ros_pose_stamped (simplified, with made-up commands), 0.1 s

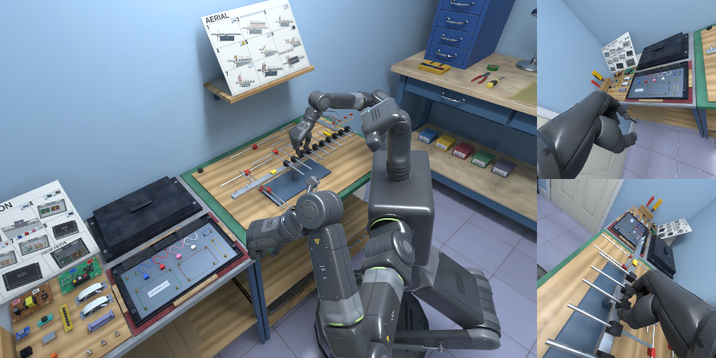R 409 -267 958, 1 0 -100, 58 82 0, 6, tips 16 32 124, 16 60 125, 7 46 63, -10 43 56, -22 42 51. L 360 359 1123, 10 0 -99, -99 -10 -10, 15, tips 15 -26 124, 16 -68 125, 6 -44 74, -10 -40 66, -22 -40 60. Base. Camera 181 768 1739, 26 -71 -66, -95 -30 -6
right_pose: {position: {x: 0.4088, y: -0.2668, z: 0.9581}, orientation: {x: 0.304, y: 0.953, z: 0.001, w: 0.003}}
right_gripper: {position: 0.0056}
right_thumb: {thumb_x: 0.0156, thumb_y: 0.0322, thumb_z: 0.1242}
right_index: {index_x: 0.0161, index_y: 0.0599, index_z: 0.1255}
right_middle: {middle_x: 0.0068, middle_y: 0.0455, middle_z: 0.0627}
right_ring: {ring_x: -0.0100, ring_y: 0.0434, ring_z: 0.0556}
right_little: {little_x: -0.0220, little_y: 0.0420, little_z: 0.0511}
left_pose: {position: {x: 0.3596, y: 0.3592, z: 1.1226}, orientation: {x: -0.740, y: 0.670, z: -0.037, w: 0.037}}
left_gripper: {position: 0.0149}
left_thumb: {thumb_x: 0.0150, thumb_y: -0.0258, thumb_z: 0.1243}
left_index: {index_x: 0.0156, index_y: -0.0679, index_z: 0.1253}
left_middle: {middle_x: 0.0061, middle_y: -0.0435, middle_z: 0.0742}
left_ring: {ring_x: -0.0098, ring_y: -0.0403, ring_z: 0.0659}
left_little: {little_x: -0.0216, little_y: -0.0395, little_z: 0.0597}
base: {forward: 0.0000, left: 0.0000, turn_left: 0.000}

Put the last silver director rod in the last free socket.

right_pose: {position: {x: 0.4091, y: -0.2667, z: 0.9540}, orientation: {x: 0.304, y: 0.953, z: 0.001, w: 0.003}}
right_gripper: {position: 0.0000}
right_thumb: {thumb_x: 0.0173, thumb_y: 0.0451, thumb_z: 0.1202}
right_index: {index_x: 0.0179, index_y: 0.0476, index_z: 0.1214}
right_middle: {middle_x: 0.0068, middle_y: 0.0451, middle_z: 0.0631}
right_ring: {ring_x: -0.0103, ring_y: 0.0428, ring_z: 0.0555}
right_little: {little_x: -0.0216, little_y: 0.0420, little_z: 0.0513}
left_pose: {position: {x: 0.3595, y: 0.3591, z: 1.1226}, orientation: {x: -0.740, y: 0.670, z: -0.037, w: 0.037}}
left_gripper: {position: 0.0148}
left_thumb: {thumb_x: 0.0151, thumb_y: -0.0256, thumb_z: 0.1243}
left_index: {index_x: 0.0155, index_y: -0.0681, index_z: 0.1253}
left_middle: {middle_x: 0.0061, middle_y: -0.0434, middle_z: 0.0739}
left_ring: {ring_x: -0.0099, ring_y: -0.0404, ring_z: 0.0652}
left_little: {little_x: -0.0214, little_y: -0.0395, little_z: 0.0597}
base: {forward: -0.0002, left: -0.0001, turn_left: 0.000}
